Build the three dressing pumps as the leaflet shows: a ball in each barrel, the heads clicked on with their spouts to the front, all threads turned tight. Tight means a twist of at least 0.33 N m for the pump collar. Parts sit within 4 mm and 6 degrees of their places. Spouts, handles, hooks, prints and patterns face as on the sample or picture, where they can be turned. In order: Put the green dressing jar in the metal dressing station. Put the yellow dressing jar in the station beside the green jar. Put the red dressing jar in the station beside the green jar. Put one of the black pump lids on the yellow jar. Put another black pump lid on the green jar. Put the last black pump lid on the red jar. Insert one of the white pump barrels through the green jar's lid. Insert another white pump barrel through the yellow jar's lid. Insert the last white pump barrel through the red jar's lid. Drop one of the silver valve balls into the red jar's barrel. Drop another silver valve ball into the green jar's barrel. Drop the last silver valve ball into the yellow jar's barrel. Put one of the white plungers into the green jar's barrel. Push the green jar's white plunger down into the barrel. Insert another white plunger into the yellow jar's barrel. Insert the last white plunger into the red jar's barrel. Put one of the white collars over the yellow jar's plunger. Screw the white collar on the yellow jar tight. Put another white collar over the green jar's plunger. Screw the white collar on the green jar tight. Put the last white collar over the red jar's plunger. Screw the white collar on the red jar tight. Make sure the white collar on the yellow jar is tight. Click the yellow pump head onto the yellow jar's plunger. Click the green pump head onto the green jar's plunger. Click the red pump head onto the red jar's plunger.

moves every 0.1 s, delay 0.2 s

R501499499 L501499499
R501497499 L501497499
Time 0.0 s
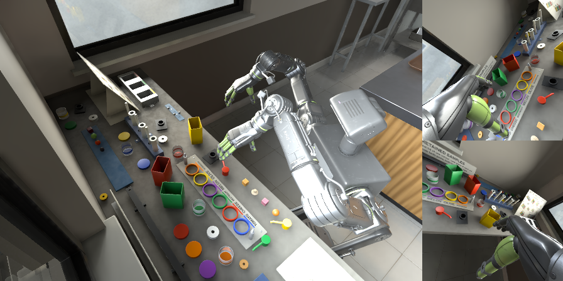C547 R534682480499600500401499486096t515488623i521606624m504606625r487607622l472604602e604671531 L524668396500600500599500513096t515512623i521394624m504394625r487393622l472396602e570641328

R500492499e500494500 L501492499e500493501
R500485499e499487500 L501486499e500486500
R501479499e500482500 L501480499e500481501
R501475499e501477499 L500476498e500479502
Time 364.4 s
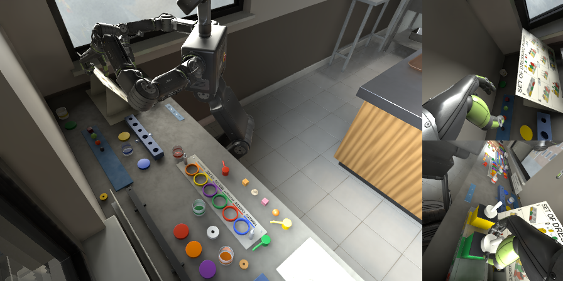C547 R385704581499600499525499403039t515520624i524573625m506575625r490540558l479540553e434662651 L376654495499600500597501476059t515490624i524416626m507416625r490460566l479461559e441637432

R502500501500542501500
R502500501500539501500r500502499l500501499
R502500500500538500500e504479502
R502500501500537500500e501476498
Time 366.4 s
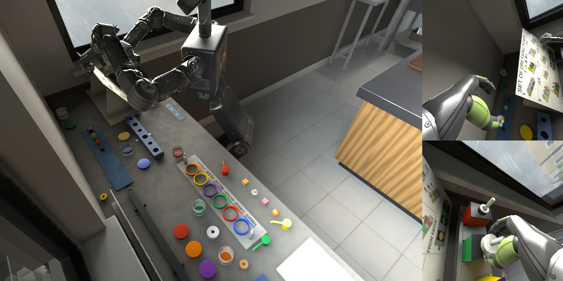C547 R385704579502600501498499600039t515520624i524573625m506575625r490543556l478541551e423643617 L376654495499600500597501476059t515490624i524416626m507416625r490460566l479461559e441637432

R502499501500475500500t500496500i500505500m500505500e503489510
R502499501500462500500t500491500i500509500m500509500r500500503l500499504
R502499501500452500500t500493500i500507500m500506500r500499504l500499503
R503499501499448499500i500504500m500502500r500498507l501498505e512487534
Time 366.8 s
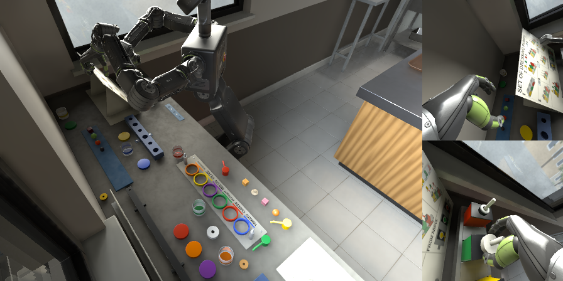C547 R385704580502600501484499599046t515517624i524577625m506578625r490543556l478541551e423642619 L376654495499600500597501476059t515490624i524416626m507416625r490460566l479461559e441637432

R502499501499448499500t500499500r500499504l500500503
R502499501500448500500r500500504l500500503
R503499501500448500500r500500502l500500503e520499544
R503499502499448499500m501500500r500500502l501500502
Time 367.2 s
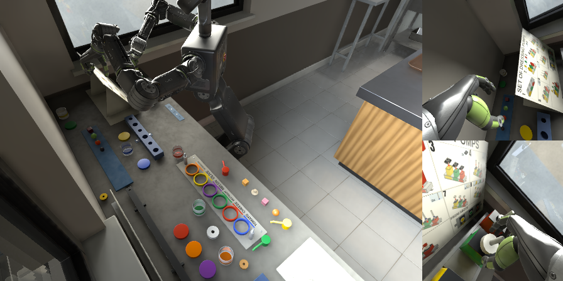C547 R385704580501600502421500561058t515510624i524583625m506583625r490541562l478540556e428636634 L376654495499600500597501476059t515490624i524416626m507416625r490460566l479461559e441637432

R502499502499448499500r500500502e524506541
R501499502499452500500l501500501
R501499502499457499500r500499501
R501499502499461499500l500499501
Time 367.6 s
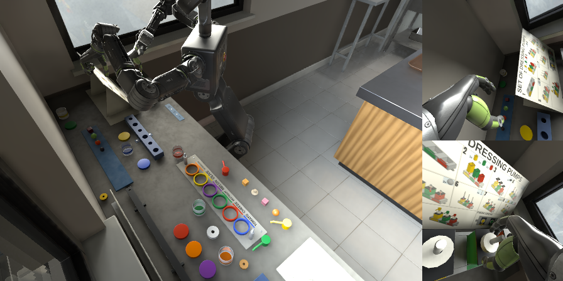C547 R386704580499600502401500486058t515510624i524583625m506583625r490541565l479540558e438637652 L376654495499600500597501476059t515490624i524416626m507416625r490460566l479461559e441637432

R500499502499464500500
R500499501499466500500
R500499501499465500500e497525503
R501499501500463500500e492542499
